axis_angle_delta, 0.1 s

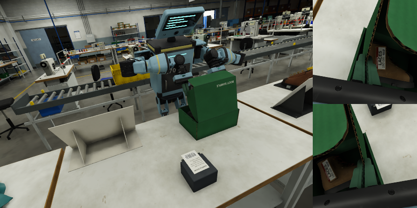R 484 -122 255, 57 -4 -82, -10 -99 -2, 3. L 480 138 248, 56 5 -83, 11 -99 2, 3. Base. Camera 1214 -535 636, -85 25 -46, 33 94 -12

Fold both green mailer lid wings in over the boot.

right position: -2.0 -0.1 -3.1; rotation: -0.02 -1.00 0.03 10.3; gripper: 0.4
left position: -2.2 -0.1 -2.9; rotation: 0.01 -1.00 -0.06 10.5; gripper: 0.5
base: 0.0 0.0 0.0
